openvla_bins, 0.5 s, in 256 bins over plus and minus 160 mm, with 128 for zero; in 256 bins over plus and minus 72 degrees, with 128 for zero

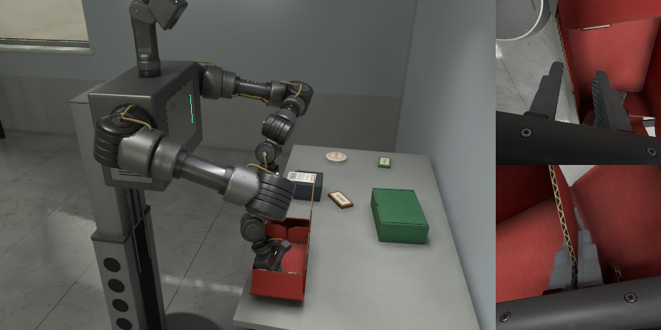R 112 357 1297, 47 85 22, -39 43 -82, 2. L 66 159 1419, -1 97 23, 86 12 -50, 31. Base. Camera 935, -2 -89 -46

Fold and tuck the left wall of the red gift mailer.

128 128 128 128 128 128 0 157 90 169 122 188 121 206 128 128 128
